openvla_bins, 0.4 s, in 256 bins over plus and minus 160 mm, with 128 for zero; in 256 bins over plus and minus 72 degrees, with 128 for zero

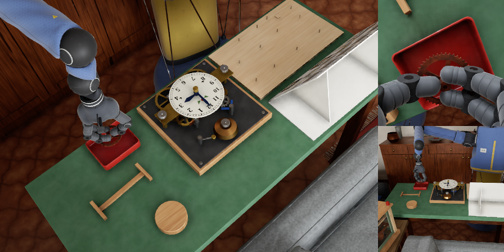R -235 26 1248, 10 53 84, -98 20 -1, 0, tips 0 -12 158, 15 8 160, -15 10 160. Camera 1929, -10 -53 -84

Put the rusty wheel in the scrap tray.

126 128 128 128 128 129 0 128 128 128 128 128 128 128 128 128
